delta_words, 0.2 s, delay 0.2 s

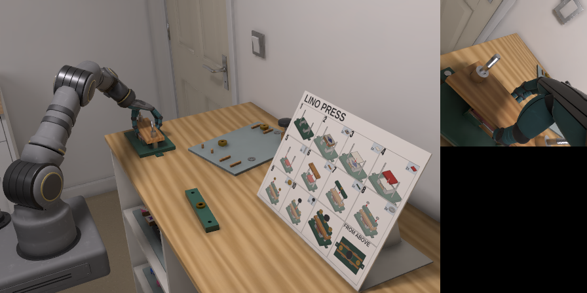R -289 651 1535, 2 100 -5, 92 0 39, 55, tips 13 6 104, 20 74 105, 6 74 105. Base. Camera 1652, -3 43 90, 100 7 0

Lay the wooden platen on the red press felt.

R up 9 near 1 open 4t500498500i500501500m500503500 B500500500
